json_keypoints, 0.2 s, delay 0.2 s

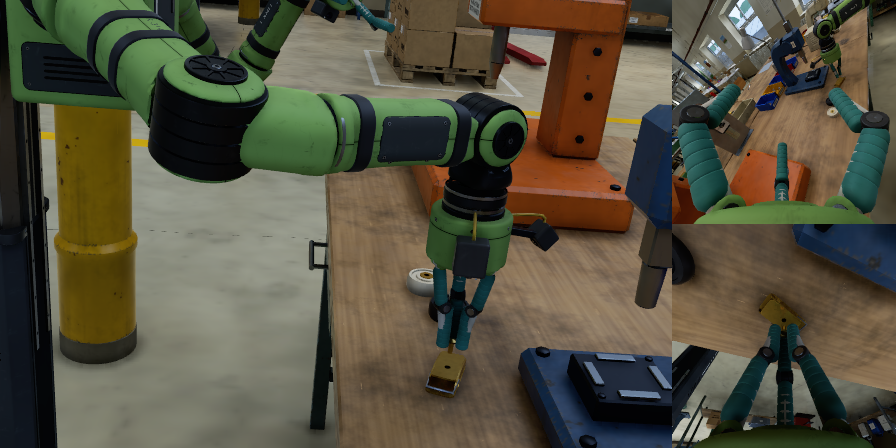R 496 -346 55, 0 0 -100, 79 -61 0, 10. L 419 143 349, 48 -88 -7, -88 -47 -10, 102. Camera 312 -1116 481, 6 93 -37, 100 -3 9
{"right": {"points": [495.9, -346.6, 175.1, 484.4, -337.0, 55.1, 508.1, -355.3, 55.1]}, "left": {"points": [362.2, 248.0, 357.0, 365.9, 114.2, 342.4, 472.9, 171.4, 354.8]}}

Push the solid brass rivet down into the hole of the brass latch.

{"right": {"points": [496.7, -346.8, 155.2, 486.3, -338.0, 35.2, 508.0, -354.7, 35.2]}}
